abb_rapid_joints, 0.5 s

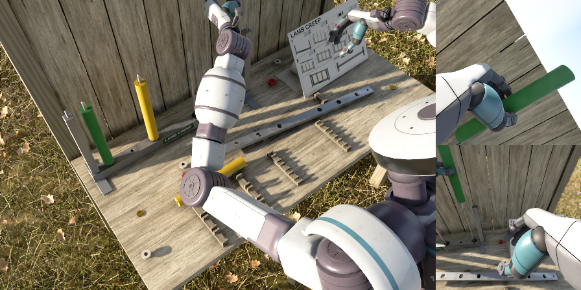R joints 90 85 -44 128 72 -69 79, 637 -358 434, 19 42 -89, 91 -42 0, 50, tips 22 23 153, 33 94 155, 9 93 155. L joints 91 11 -46 85 9 -41 128, 972 -156 540, 47 -88 0, -88 -47 -1, 31, tips 22 -32 153, 34 -83 154, 9 -83 155. Torso joints 424. Base. Camera -29 574 1326, 51 -33 -80, -58 -82 -4
T_ROB_R: MoveAbsJ [90.3,84.5,-44.0,127.8,72.4,-69.3,78.8], vmax, fine, tool0;
T_ROB_R: g_MoveTo 50.5;
T_ROB_R: Set_thumb [21.6,22.6,153.4];
T_ROB_R: Set_index [33.3,93.6,154.7];
T_ROB_R: Set_middle [9.1,93.4,154.6];
T_ROB_L: MoveAbsJ [91.2,11.4,-46.2,85.1,8.7,-40.6,128.0], vmax, fine, tool0;
T_ROB_L: g_MoveTo 31.0;
T_ROB_L: Set_thumb [22.0,-31.8,153.0];
T_ROB_L: Set_index [33.9,-83.1,154.5];
T_ROB_L: Set_middle [9.3,-83.3,154.6];
Set_torso [424.3];
Set_base [0.0,0.0,0.0];

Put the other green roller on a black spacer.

T_ROB_R: MoveAbsJ [90.3,84.6,-44.0,127.8,72.4,-69.3,78.8], vmax, fine, tool0;
T_ROB_R: g_MoveTo 50.4;
T_ROB_R: Set_thumb [21.7,22.4,153.3];
T_ROB_R: Set_index [33.3,93.5,154.7];
T_ROB_R: Set_middle [9.1,94.0,154.6];
T_ROB_L: MoveAbsJ [90.6,11.4,-45.9,85.0,9.3,-40.7,128.2], vmax, fine, tool0;
T_ROB_L: g_MoveTo 16.1;
T_ROB_L: Set_thumb [25.4,-58.0,145.8];
T_ROB_L: Set_index [31.8,-69.7,150.3];
T_ROB_L: Set_middle [8.5,-70.7,150.3];
Set_base [-0.1,0.2,0.0];
